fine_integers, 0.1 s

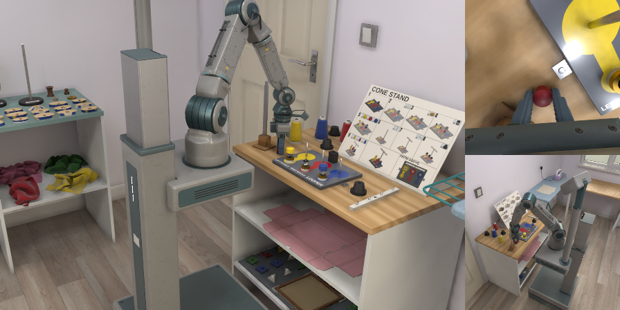R 447 90 775, -1 0 -100, -51 -86 0, 29. Base. Camera -706 -1329 1524, 50 77 -39, 84 -54 1
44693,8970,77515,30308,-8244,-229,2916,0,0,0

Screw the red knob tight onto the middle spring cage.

44649,8765,80304,30376,-7979,-230,0,-4,0,2
